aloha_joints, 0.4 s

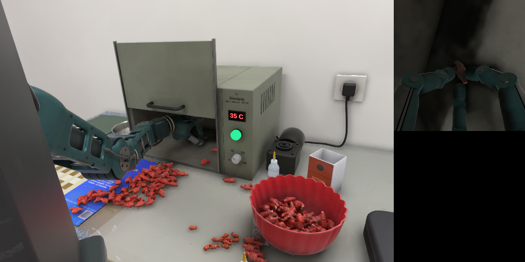R joints 29 40 45 83 36 98, 614 -448 19, 32 -69 -64, -27 58 -77, 17, tips 0 -16 152, 15 9 152, -15 9 152. Torso joints 546. Camera -256 -140 441, 87 -30 -40, -36 -93 -7
[0.511, 0.703, 0.781, 1.454, 0.632, 1.715, 0.12, 0.000, -0.016, 0.152, 0.015, 0.009, 0.152, -0.015, 0.009, 0.152, 0.546]

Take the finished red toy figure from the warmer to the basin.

[0.509, 0.700, 0.781, 1.452, 0.632, 1.719, 0.02, 0.000, -0.008, 0.152, 0.009, 0.006, 0.152, -0.009, 0.005, 0.152, 0.546]
